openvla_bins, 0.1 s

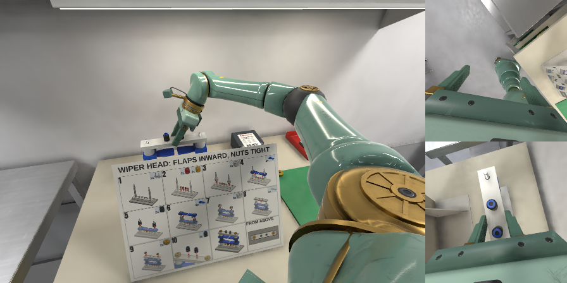R -130 -11 658, -49 77 40, -24 -56 79, 39. L -484 175 42, 0 81 58, 66 -44 61, 110. Base. Head -49 35. Camera 568, 0 -81 -58

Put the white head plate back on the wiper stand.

128 128 128 128 128 128 140 128 128 128 128 128 128 255 128 128 128 128 128
